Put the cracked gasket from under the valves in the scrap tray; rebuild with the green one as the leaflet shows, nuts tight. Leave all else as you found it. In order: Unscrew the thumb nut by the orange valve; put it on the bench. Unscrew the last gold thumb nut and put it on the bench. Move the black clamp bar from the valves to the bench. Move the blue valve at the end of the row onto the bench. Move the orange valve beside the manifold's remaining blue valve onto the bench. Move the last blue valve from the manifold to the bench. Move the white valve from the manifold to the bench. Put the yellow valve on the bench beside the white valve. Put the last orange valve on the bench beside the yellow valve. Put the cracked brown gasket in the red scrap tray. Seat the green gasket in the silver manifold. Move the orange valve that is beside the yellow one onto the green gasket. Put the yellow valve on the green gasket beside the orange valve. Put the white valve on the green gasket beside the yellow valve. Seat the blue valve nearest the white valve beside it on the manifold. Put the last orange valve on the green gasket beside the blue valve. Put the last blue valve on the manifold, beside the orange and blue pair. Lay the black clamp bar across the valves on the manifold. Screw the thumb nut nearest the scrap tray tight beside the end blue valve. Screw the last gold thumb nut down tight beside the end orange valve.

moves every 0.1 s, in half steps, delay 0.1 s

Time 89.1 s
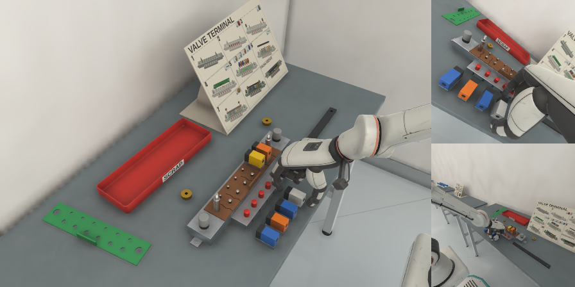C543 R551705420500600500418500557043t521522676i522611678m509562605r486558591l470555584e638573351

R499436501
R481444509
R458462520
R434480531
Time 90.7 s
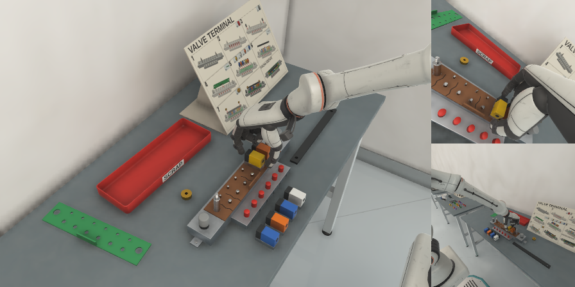C543 R527698447500600500418500557043t521522676i522611678m509562605r486558594l470556584e618577371

hold
Rt500506500i500495500
hold
hold
Rt500504500i500495500
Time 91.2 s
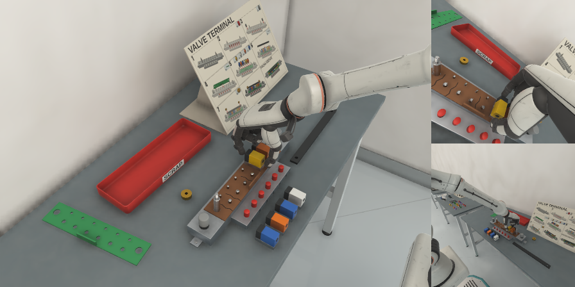C543 R527698447500600500418500557037t521526676i522607678m509562605r486558594l470556584e618577371

Rt500504500
Ri500496500
Rt500504500i500496500
Rt500499500i499496500
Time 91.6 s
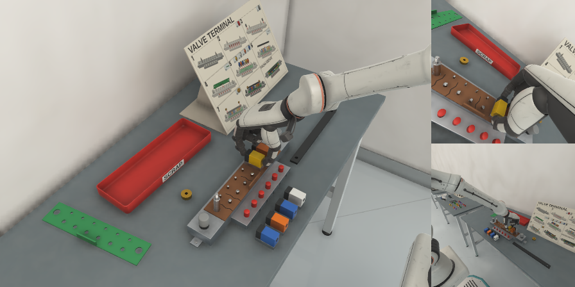C543 R527698447500600500418500557030t521531677i522602678m509562605r486558594l470556584e618577371

Rt500503500i500497500
Rt501512498i501489498m500500497r499500497l500500498
Rt502521495i503481495m500499495r499500496l501500496
Rt502523494i503478494r500500496l501501496
R501490499t502524494i503476494m500500495r500500496l501501496
R501478499m500500495r500501496l501501496
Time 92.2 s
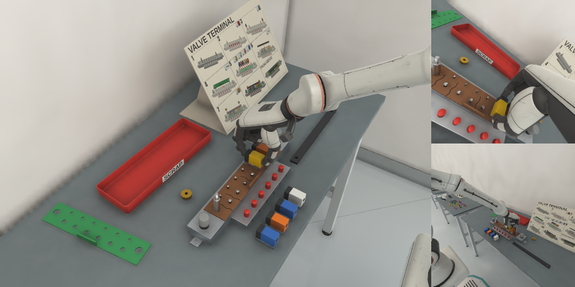C543 R527698447500600500418500557027t521533676i522600678m509561601r486557590l470556581e618577371

R509466495r500501496
R525462485m500500496r500501496l500501497
R549468471m500500496r500501496l500501497
R574484456
